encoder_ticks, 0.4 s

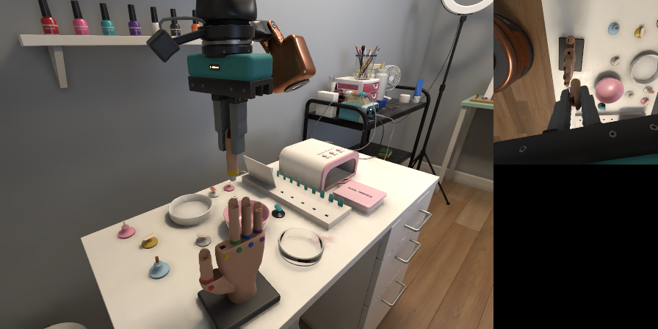R joints 1 6 88 0 86 80, 719 -11 305, 0 -1 -100, 99 15 0, 15. Camera 440 208 435, 68 -60 -42, -67 -74 -1
2058,2115,3053,2044,3024,2961,15

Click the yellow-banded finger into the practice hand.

2019,2097,3126,2049,2971,3163,1
